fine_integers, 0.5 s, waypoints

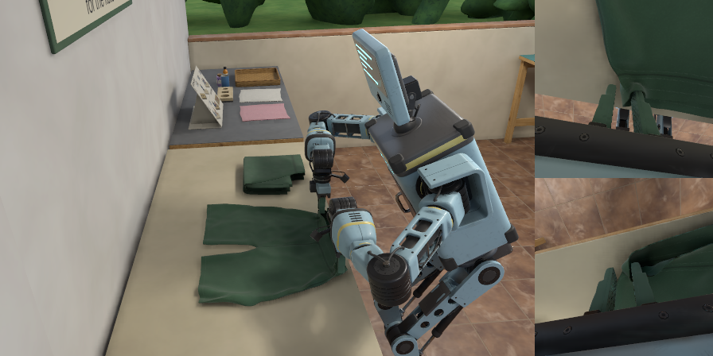R 353 -173 840, 0 -1 -100, -1 100 -1, 22. L 347 183 840, 0 -1 -100, 1 -100 1, 23. Base. Camera 599 1358 1764, -3 -89 -46, -100 5 -3
35300,-17265,84027,-235,31384,-123,2183,34670,18314,83995,31360,91,29,2295,0,0,0

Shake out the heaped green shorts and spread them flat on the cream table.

35500,-17271,89780,-239,31398,-142,3283,34967,18353,89708,31355,218,25,3293,14,1,0
